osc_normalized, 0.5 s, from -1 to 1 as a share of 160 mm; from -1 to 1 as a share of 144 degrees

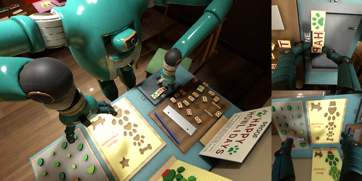R 372 -289 265, 0 0 -100, 0 100 0, 126, tips 0 -75 146, 12 74 147, -12 74 147. L 338 112 39, 0 0 -100, -100 1 0, 32, tips 0 25 146, 12 -24 147, -12 -24 147. Base. Camera 561 -256 664, -43 32 -85, 63 78 -3

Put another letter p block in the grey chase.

[0.000, 0.000, 0.000, 0.000, 0.000, 0.000, -1.00, 0.000, 0.000, 0.000, 0.000, 0.000, 0.000, 0.000, 0.000, 0.000, 0.053, 0.084, 0.185, -0.001, 0.000, 0.003, 0.36, 0.000, 0.017, 0.000, 0.000, -0.019, 0.000, 0.000, -0.019, 0.000, 0.000, 0.000, 0.000]
